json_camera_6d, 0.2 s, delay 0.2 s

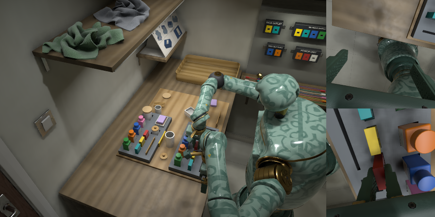R 172 193 1224, 3 74 68, -93 -23 29, 15. L 174 269 931, 3 74 67, 37 -63 68, 110. Base. Camera 1058, -3 -74 -67
{"right": {"position": [0.172, 0.193, 1.224], "rotation": [-0.370, 0.637, -0.677, -0.929, -0.232, 0.289], "gripper": 0.015}, "left": {"position": [0.174, 0.269, 0.931], "rotation": [-0.929, -0.224, 0.294, 0.368, -0.630, 0.684], "gripper": 0.110}, "base": [0.000, 0.000, 0.000]}

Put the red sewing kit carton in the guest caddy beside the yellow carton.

{"right": {"position": [0.172, 0.199, 1.231], "rotation": [-0.370, 0.636, -0.677, -0.929, -0.232, 0.289], "gripper": 0.013}, "left": {"position": [0.174, 0.269, 0.931], "rotation": [-0.929, -0.224, 0.294, 0.368, -0.629, 0.684], "gripper": 0.110}, "base": [0.000, 0.000, 0.000]}
